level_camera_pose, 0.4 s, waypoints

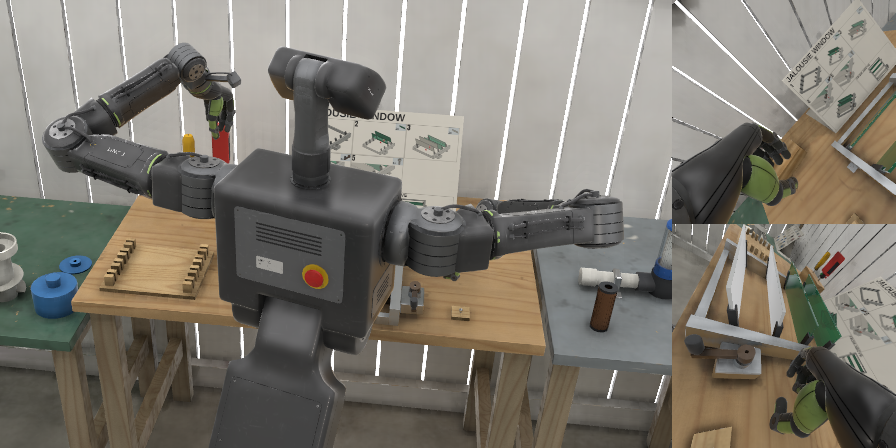R 267 1089 1565, 0 100 1, -80 -1 59, 17, tips 17 27 107, 16 76 108, 6 44 74, -10 40 66, -22 39 60. L -240 833 1762, -1 100 0, -37 0 -93, 26, tips 15 -26 125, 21 -67 125, 4 -67 125, -13 -68 122, -28 -70 109. Base. Camera 1134, 2 52 85, 100 -3 0
R567772641500600501420499559017t500500500i500500500m500500500r500500500l500500500 L440708691499600500463500407026t500500500i500500500m500500500r500500500l500500500 B500500500

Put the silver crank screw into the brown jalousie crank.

R567775641500600502419499559011i501489500r500500499
